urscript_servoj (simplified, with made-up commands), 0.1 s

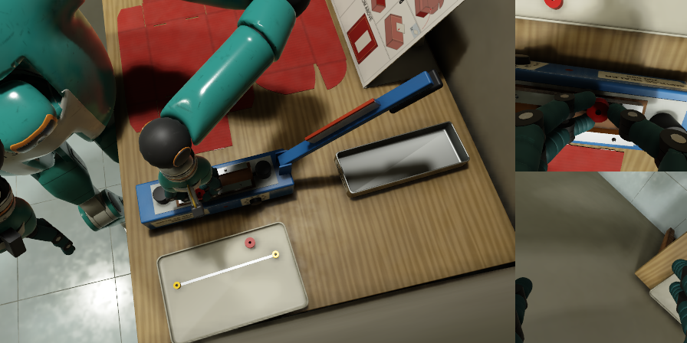R joints 121 41 -83 110 101 -107 -18, 391 -90 285, 20 -43 -88, -27 84 -48, 126, tips 0 -75 146, 12 74 147, -12 74 147. L joints 76 65 -67 124 -97 86 -31, 372 181 99, 1 0 -100, -29 -96 0, 10, tips 0 14 145, 12 -13 146, -12 -13 146. Torso joints 474. Base. Camera 643 172 829, -30 17 -94, 58 81 -5
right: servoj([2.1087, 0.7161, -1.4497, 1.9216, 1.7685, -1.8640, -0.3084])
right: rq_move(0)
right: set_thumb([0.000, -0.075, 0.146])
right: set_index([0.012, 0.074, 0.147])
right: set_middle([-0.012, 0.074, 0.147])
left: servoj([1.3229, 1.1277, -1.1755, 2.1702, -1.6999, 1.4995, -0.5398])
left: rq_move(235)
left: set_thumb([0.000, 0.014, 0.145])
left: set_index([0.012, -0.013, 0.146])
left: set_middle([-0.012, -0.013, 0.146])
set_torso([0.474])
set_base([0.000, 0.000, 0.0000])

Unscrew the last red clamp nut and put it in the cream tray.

right: servoj([2.1080, 0.7160, -1.4503, 1.9213, 1.7677, -1.8633, -0.3087])
left: servoj([1.3021, 1.1201, -1.1467, 2.1679, -1.7097, 1.5204, -0.0624])
left: rq_move(254)
left: set_thumb([0.000, -0.006, 0.136])
left: set_index([0.012, 0.002, 0.139])
left: set_middle([-0.012, 0.001, 0.139])
set_base([0.000, 0.000, 0.0002])
